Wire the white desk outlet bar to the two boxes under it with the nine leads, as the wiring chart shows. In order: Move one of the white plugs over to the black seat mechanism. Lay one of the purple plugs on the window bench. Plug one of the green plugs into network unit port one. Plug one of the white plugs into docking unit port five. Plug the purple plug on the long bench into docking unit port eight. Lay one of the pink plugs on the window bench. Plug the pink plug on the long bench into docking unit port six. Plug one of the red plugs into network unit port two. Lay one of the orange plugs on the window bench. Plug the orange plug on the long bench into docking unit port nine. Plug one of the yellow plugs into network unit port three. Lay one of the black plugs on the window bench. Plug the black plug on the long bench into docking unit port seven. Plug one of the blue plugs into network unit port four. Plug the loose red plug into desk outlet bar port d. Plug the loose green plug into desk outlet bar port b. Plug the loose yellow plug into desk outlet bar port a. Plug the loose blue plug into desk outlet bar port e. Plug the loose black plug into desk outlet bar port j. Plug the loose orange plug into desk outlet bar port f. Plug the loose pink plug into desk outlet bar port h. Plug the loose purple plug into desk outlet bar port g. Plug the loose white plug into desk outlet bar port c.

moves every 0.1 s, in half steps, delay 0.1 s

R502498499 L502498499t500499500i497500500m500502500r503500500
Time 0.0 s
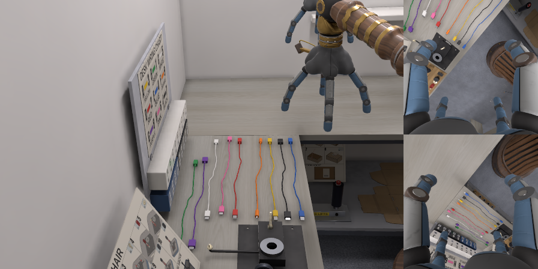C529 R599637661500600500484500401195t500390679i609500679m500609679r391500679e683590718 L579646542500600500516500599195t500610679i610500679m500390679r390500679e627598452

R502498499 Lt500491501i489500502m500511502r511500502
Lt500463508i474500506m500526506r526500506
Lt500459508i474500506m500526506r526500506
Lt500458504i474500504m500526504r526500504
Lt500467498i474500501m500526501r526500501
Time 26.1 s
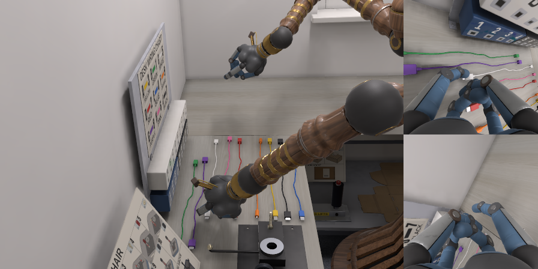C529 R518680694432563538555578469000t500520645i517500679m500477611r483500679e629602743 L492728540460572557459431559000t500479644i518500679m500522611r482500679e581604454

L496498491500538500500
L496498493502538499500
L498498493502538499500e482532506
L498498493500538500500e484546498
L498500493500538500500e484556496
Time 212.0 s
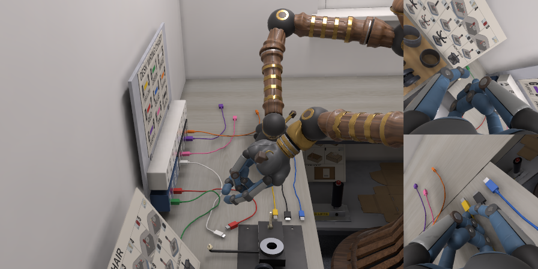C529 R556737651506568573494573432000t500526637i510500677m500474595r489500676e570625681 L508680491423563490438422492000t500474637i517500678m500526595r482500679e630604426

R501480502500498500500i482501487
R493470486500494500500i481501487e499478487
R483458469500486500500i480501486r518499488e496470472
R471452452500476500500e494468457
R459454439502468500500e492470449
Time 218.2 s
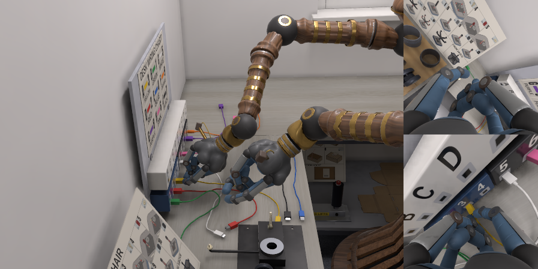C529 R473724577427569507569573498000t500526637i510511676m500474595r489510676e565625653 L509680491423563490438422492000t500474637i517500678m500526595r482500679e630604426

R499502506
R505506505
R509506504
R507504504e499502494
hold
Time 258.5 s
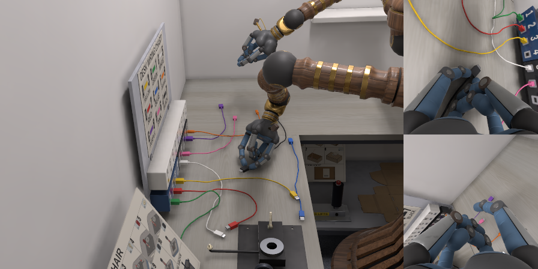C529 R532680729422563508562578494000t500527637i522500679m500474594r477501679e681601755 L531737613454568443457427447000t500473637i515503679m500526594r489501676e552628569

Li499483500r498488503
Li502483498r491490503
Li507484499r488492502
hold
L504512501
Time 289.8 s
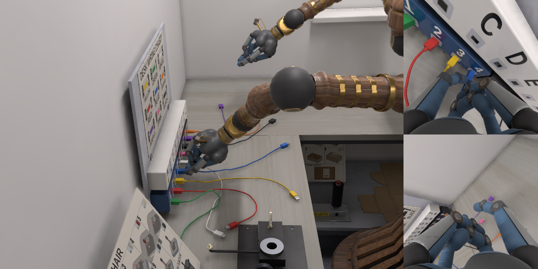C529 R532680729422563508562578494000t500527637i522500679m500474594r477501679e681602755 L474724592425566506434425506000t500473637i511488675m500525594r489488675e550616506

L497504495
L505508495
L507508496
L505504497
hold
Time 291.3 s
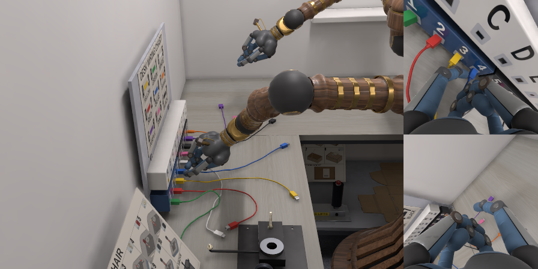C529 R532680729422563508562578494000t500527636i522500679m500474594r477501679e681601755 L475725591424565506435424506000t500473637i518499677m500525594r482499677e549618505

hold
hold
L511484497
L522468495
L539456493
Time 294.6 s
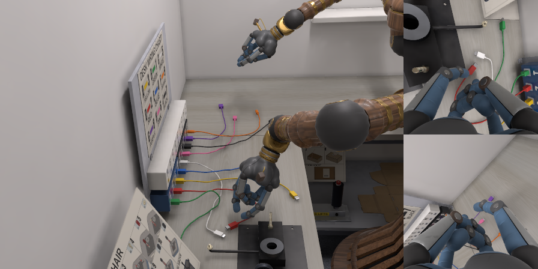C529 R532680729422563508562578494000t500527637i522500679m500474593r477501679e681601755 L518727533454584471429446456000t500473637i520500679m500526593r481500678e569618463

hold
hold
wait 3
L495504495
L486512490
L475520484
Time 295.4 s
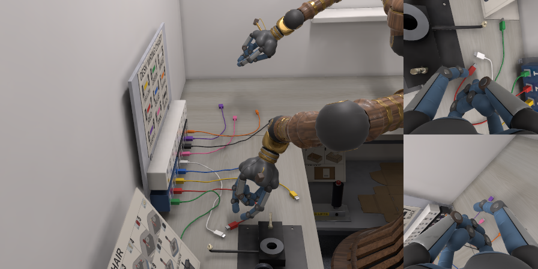C529 R532680729422563508562578494000t500527637i522500679m500474593r477501679e681601755 L517729532454584471429445456000t500473637i520500679m500526594r480500679e569619463

L469526482
L475528484
L484528490
L493522494e495514505
L499516498e495508505
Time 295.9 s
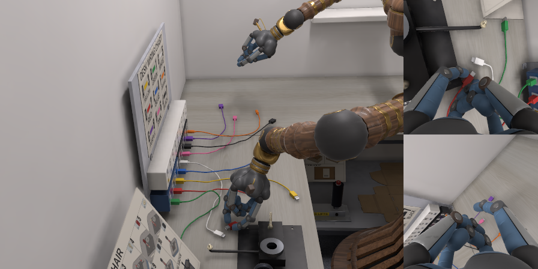C529 R532680729422563508562578494000t500527637i522500679m500474594r477501679e681601755 L511736529454584471429446456000t500474637i520500679m500526594r480500679e568624462

L502508499
Li500498500r499499501
Li500496501r498498502
Li500495501r497497503
Li489496499r511497499
L502504499i478497486r522498486
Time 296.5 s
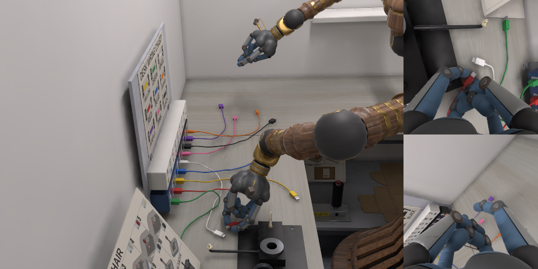C529 R532680729422563508562578494000t500527637i522500679m500474593r477501679e681602755 L511736529453584471429445456000t500473637i518501679m500526593r483501679e568624463

Li481497487r520498486
Li484497488r517497487
Li485497490
Li485497491r516497490
hold
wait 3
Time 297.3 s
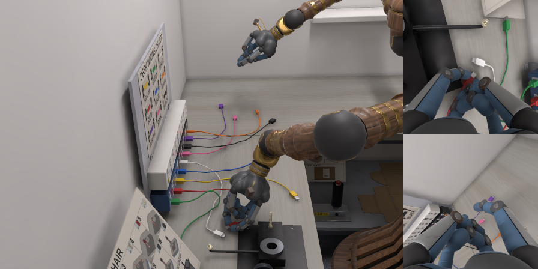C529 R532680729422563508562578494000t500527637i522500679m500474593r477501679e681601754 L510737529453584471429445456000t500474637i515501676m500525594r485501677e568624463

L504478509500504498500
L505458524500510498500
L504458550500520500500
L503478573500530500500
L502506568500528500500
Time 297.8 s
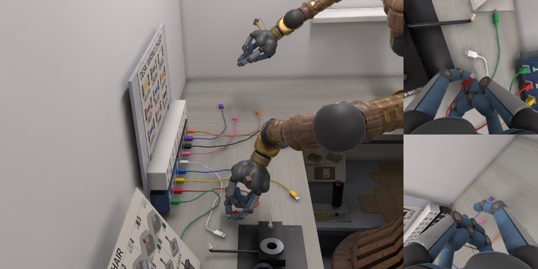C529 R533680729422563508562578494000t500527637i522500679m500474594r477501679e681601755 L511730539450584478423446467000t500473637i515498676m500526594r485498676e566620466

L502530550502522500500
L502532527502512500500e483522519
L502520509
L502508499
hold
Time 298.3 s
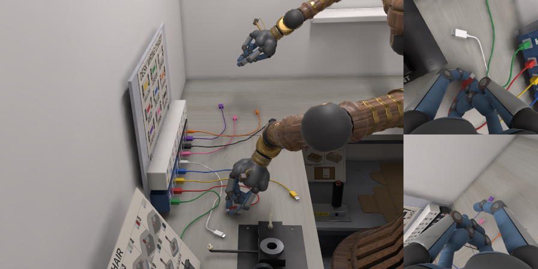C529 R532680729422563508562578494000t500527637i522500679m500474593r477501679e681602755 L511736547448584483420446475000t500473637i515498676m500526594r485498676e563624470

hold
hold
Li506500499r495500499
Li511500500r489500500
Li511500500r489500500
Li510500501r490500501
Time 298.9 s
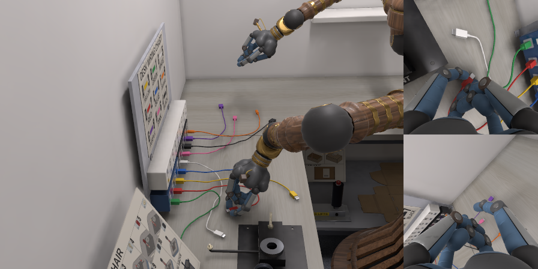C529 R532680729422563508562578494000t500527637i522500679m500474594r477501679e681602755 L511736547448584484420446475000t500473637i521498676m500525594r479498676e563624470

Li500501502r500501502
Li495502502r504502502
Li493502501r506502501
Li495501501r504501501
hold
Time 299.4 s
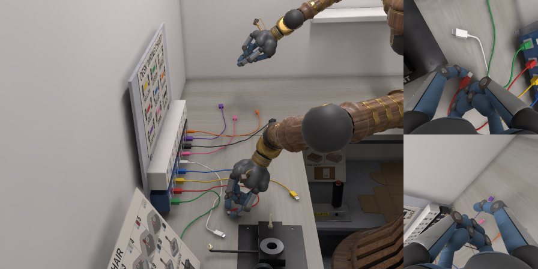C529 R532680729422563508562578494000t500527636i522500679m500474594r477501679e681602755 L511736547448584484420446475000t500473637i522499678m500526594r478500678e563624470

hold
Lr501500500
hold
L502496499
L506486499499500504500
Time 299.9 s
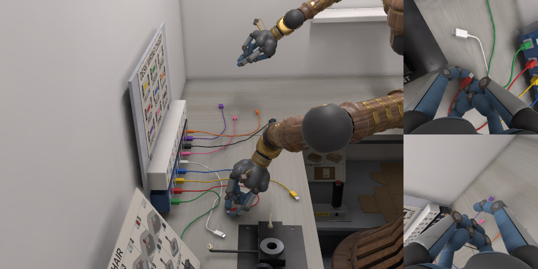C529 R532680729422563508562578494000t500527637i522500679m500474593r477501679e681602755 L511736547448584484420446475000t500473637i520499679m500526594r480500679e563624470

L512476501498500508500
L528484505494500515500
L541498508492500523500
L543506508491498527500
L537508509492498525500
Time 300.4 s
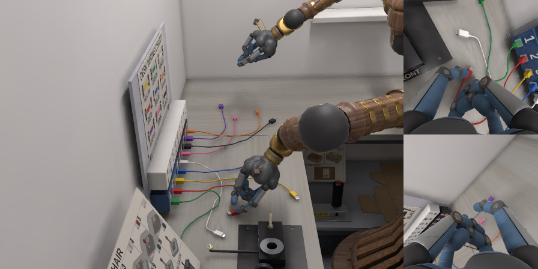C529 R532680729422563508562578494000t500527637i522500679m500474594r477501679e681602755 L518733548436574480430433477000t500473637i520499679m500526593r480500679e560627474

L524514504494500515500
L510520500
L497518497500498502500
L493516494
L495516495
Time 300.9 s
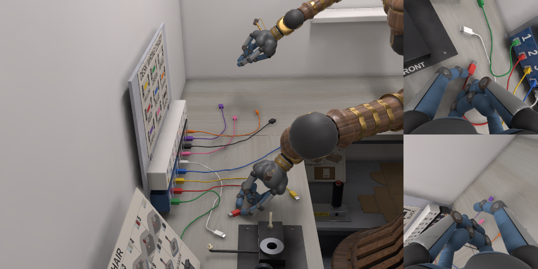C529 R532680729422563508562578494000t500527637i522500679m500474593r477501679e681601755 L520737549431568477435427479000t500473637i519501678m500526594r480501678e558633478

L500518498r500499501
L500518498i502496502r499496502
L499514496i503490502r497491503
Li504484503r494485504
Li506482504r492482505
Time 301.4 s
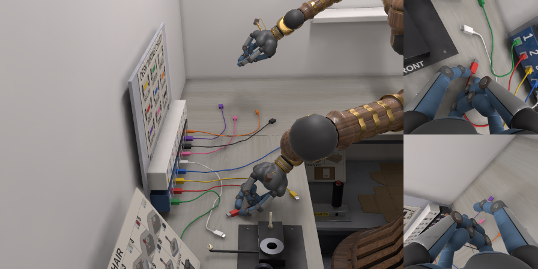C529 R533680729422563508562578494000t500527637i522500679m500474594r477501679e681602755 L520738549430568477436426479000t500473637i518505678m500526593r483505678e557634478

Li489486498r510486498
Li478490486r522490486
hold
Li485491488r515491488
hold
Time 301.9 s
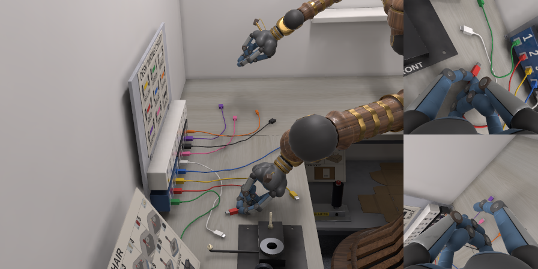C529 R532680729422563508562578494000t500527637i522500679m500474593r477501679e680602755 L519738549430567477436426479000t500473637i510502674m500526594r492502674e557634478

hold
hold
hold
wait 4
Li507499500r493499500
Li511500501r489500501
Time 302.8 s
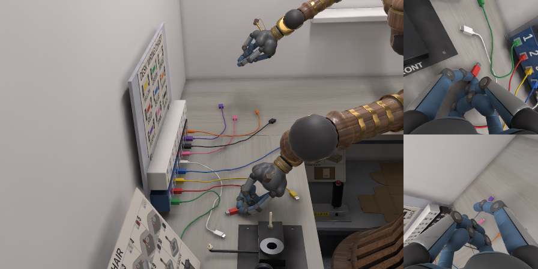C529 R532680729422563508562578494000t500527637i522500679m500474593r477501679e681602755 L519738549430568477436426479000t500473637i510502674m500526594r491502673e557634478

Li511499500r489499500
Li511497501r488496501
Li515494504r485494504
Li517491507r483491508
hold
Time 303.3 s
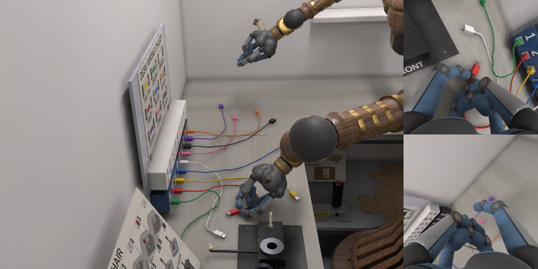C529 R532680729422563508562578494000t500527637i522500679m500474594r477501679e681601755 L520739549430568477435427479000t500473637i520504671m500526594r480504671e557635478

hold
Li491499501r508498501
Li489498500r511498500
Li489497500r511496500
Li490494499r510493499
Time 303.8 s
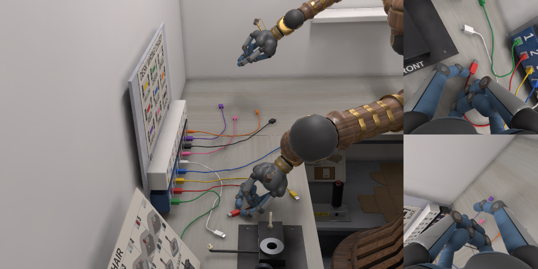C529 R532680729422563508562578494000t500527637i522500679m500474593r477501679e681602755 L520739549430568477435427479000t500473637i517505674m500526593r485505674e557635478

Li496491501r503490500
L501506496i502488501r496487501
L499498496
L499492498
L500494498
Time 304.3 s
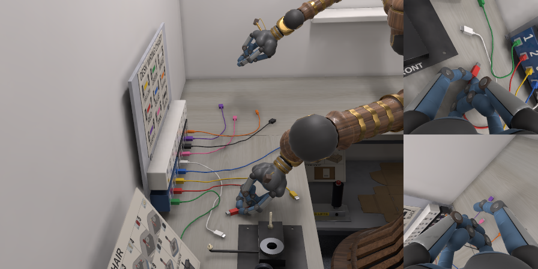C529 R532680729422563508562578494000t500527637i522500679m500474593r477501679e681602755 L519738548430568477435427479000t500473637i512499674m500526594r488499673e558633477

L500500498i510507501r491507502
L501510496i511513500r487514502
L501518496i511516499r488517501
L502512499i502502502r497502502
Li495493502r506492502
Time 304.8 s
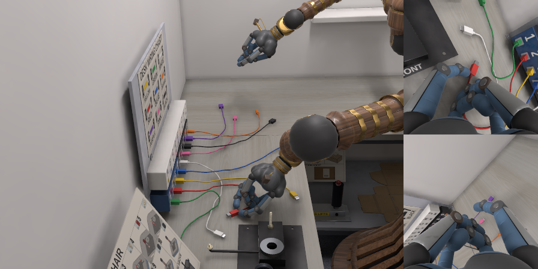C529 R532680729422563508562578494000t500527636i522500679m500474594r477501679e681601755 L519739548431568477435427479000t500473636i524511673m500526594r476511675e558634477

L500500498i490491501r509490501
Li489486500r511483500
L501504496i489483499r511483499
Li489483498r511483498
Li494483500r507483499
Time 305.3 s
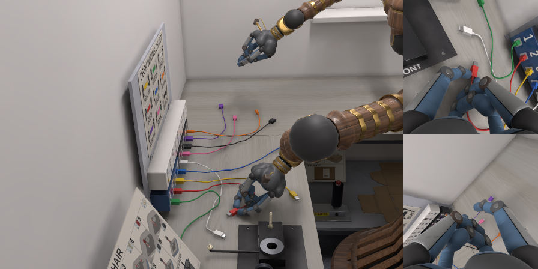C529 R532680729422563508562578494000t500527637i522500679m500474593r477501679e681602755 L519738548430568477436426479000t500473636i513503676m500526594r485504678e558634477

Li500483501r503483499
Li509483503r496483499
L505524497i515484503r489483500
L507530498i512486501r489484500
L509528498i513486502r488484500
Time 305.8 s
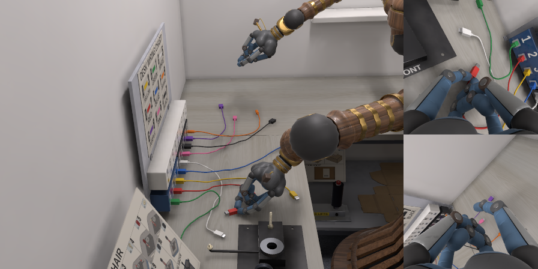C529 R532680729422563508562578494000t500527636i522500679m500474594r477501679e680602755 L518738548429567477437426479000t500474637i511501675m500525594r488501675e558634478

Li518484505r483483504
hold
hold
hold
Li489498499r511499499
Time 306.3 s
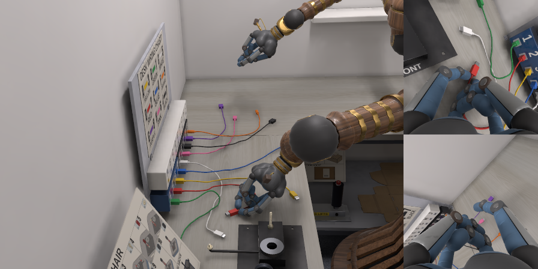C529 R533680729422563508562578494000t500527637i522500679m500474593r477501679e680602755 L519738548429567477437426479000t500473637i516502673m500526594r483501673e558635478

Li485498494r514498496
L503522497501500494500
Li490494495r508495496
Li489495494r509495496
Li488495494r510496496
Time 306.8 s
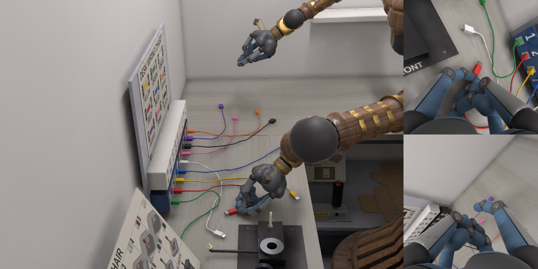C529 R532680729422563508562578494000t500527637i522500679m500474594r477501679e681602755 L519739549431568477435427478000t500473636i509507672m500526594r490507672e558635477

Li488496493r511496495
hold
hold
hold
hold
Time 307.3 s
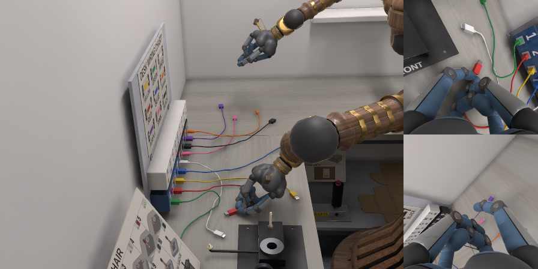C529 R532680729422563508562578494000t500527637i522500679m500474593r477501679e681602755 L519739549431569478435427478000t500474636i508508672m500526594r491508672e558635477

hold
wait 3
Lr511495495
Li487496493r512496495
Li486496493r512497495
Lr512497494
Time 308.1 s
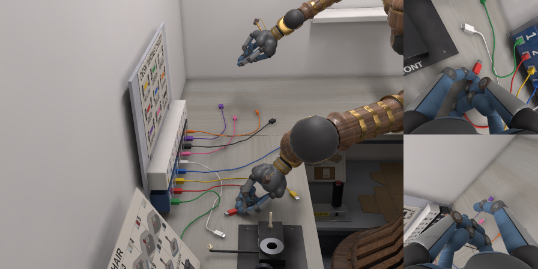C529 R532680729422563508562578494000t500527637i522500679m500474593r477501679e681602755 L519739549431569478435427478000t500474636i508509673m500526594r492509673e558635477

Li486496492
Li486496492r513497494
Li512500502r488500502
L499512494i511500501r489500501
Li511499501r489499501
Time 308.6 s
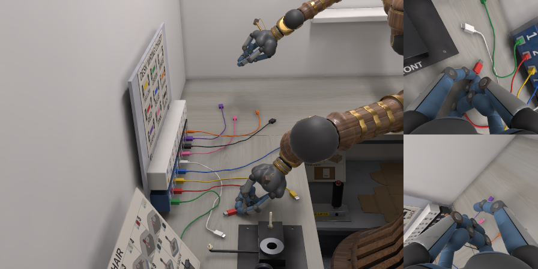C529 R532680729422563508562578494000t500527637i522500679m500474594r477501679e681602755 L519740549431569478434428478000t500474636i513510673m500526594r488510673e558635477

Li512497502r488497502
Li516496505r485496504
Li517495507r483495507
hold
Li494498502r506499502
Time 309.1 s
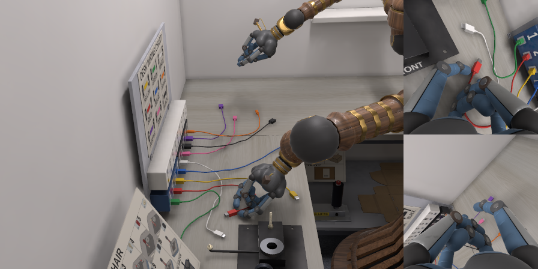C529 R533680729422563508562578494000t500527637i522500679m500474593r477501679e681602755 L519739549431569477435428478000t500474636i525511675m500526594r476510675e558635477

Li489497500r511497500
Li489495500r511495500
Li489492500r511492500
Li494490500r505490500
Li500487501r499488501
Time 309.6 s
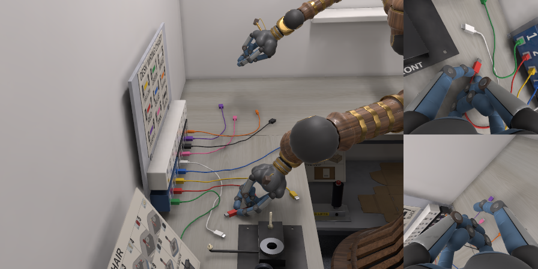C529 R532680729422563508562578494000t500527637i522500679m500474594r477501679e681602755 L519739548431569477435427478000t500474636i512512676m500526594r488511676e558635477

hold
hold
L502504499
L506490499
L514470503500496498500
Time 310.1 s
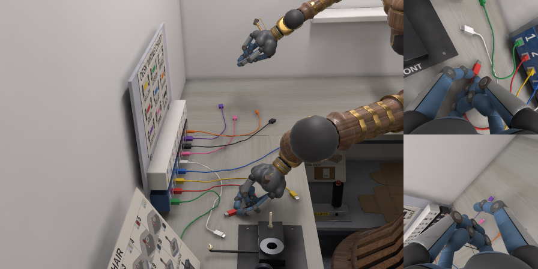C529 R532680729422563508562578494000t500527636i522500679m500474594r477501679e681602755 L519738548431569477435427478000t500474637i512505675m500526594r487505675e558634477

L518454509500490498500i510506501r491506501
L522454512500484500500i507508501r493507501
L524468512498484500500i504502502r497501502
L515486506498490500500i499494502r501494502
Li498494501
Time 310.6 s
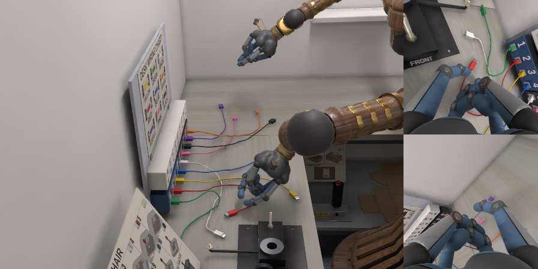C529 R532680729422563508562578494000t500527637i522500679m500474593r477501679e681601755 L524729551434569470437428472000t500473637i520505678m500526594r480504678e556632481

Li498496500r502496500
L502498499r501498500
L502494500r501499501
L500490500501500502500
hold
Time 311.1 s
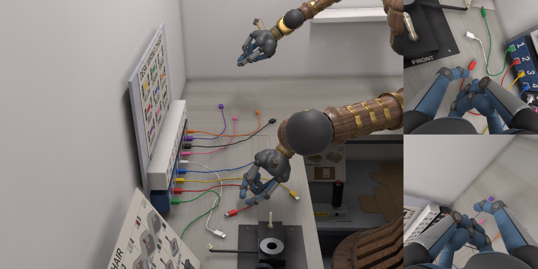C529 R532680729422563508562578494000t500527636i522500679m500474594r477501679e681601755 L524728551434569470438427471000t500474636i518501678m500526594r482501679e556632481

L500498498500500502500
hold
hold
hold
L496506493500498500500
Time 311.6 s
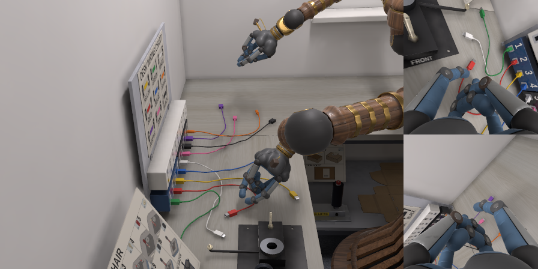C529 R532680729422563508562578494000t500527637i522500679m500474593r477501679e681601755 L524728551433568469438427472000t500473637i518501678m500526593r483501679e556632481

L486516488
L481524485502496500500
L479528485502496500500
L484528488
L492524492
